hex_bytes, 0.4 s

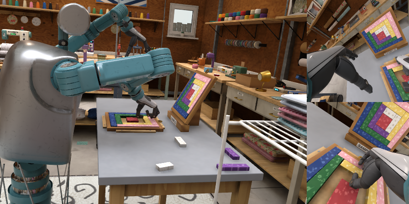R -1 390 1300, -5 97 22, 98 0 20, 19, tips 17 23 107, 17 71 108, 6 44 72. L -71 99 1413, 0 100 0, -88 0 -48, 96, tips 15 12 123, 21 -106 124, 4 -106 125. Base. Camera 411, 2 23 97, 100 -8 0

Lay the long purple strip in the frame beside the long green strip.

66F8DA6207A67C199FCBE800800800800800800800800800800800800800800800000800800800800800800800800800800800800
